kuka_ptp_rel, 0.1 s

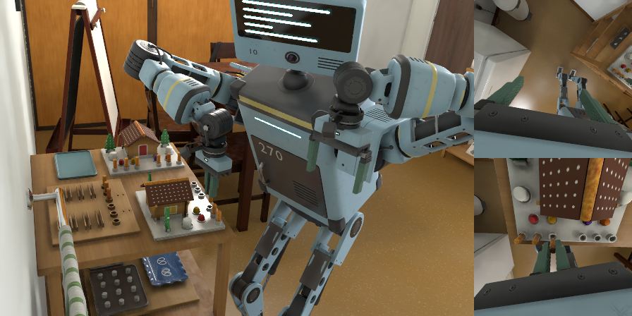R joints 139 25 -109 133 100 -70 108, 320 -82 74, 1 -1 -100, -11 -99 1, 11. L joints 23 126 35 126 -44 90 -132, 316 295 289, 0 0 -100, 0 -100 0, 110. Torso joints 416. Base. Camera 1106 756 740, -65 -62 -43, -72 69 8

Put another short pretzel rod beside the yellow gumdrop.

R: PTP_REL {A1 -0.03, A2 0.03, A3 -0.03, A4 0.03, A5 -0.06, A6 0.01, A7 0.01}
R: GRIP(10.2)
